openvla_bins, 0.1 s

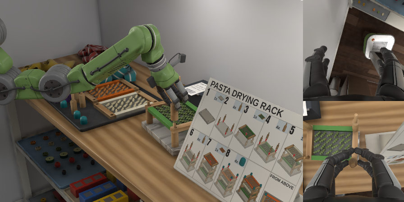R 83 3 1521, 41 72 55, 49 34 -81, 0, tips 18 -4 146, 18 9 146, -18 17 146, -18 -20 147. L -906 -61 2051, 5 91 41, 81 20 -55, 126, tips 18 74 147, 18 -74 147, -18 -74 147, -18 74 147. Base. Camera 803, -5 -91 -41

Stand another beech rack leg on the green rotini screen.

128 129 129 128 128 128 1 128 128 128 128 128 128 128 128 128 128 128 128 128 128 128 128 128 128 255 128 128 128 128 128 128 128 128 128 128 128 128 128 128 128
